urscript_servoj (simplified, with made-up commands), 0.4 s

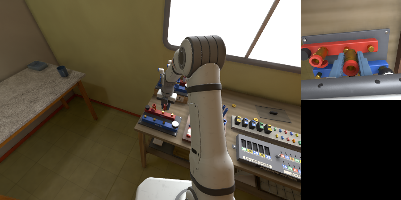R joints -11 39 103 0 39 30, 589 105 78, -1 -1 -100, -31 -95 1, 26. Torso joints 574. Base. Camera 4 157 743, 69 5 -72, 8 -100 0
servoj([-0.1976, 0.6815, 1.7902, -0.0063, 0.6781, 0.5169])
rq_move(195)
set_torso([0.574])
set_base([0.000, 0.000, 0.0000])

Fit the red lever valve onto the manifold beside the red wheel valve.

servoj([-0.2188, 0.7130, 1.7807, 0.0007, 0.6551, 0.5324])
rq_move(255)
set_base([0.000, 0.000, -0.0004])
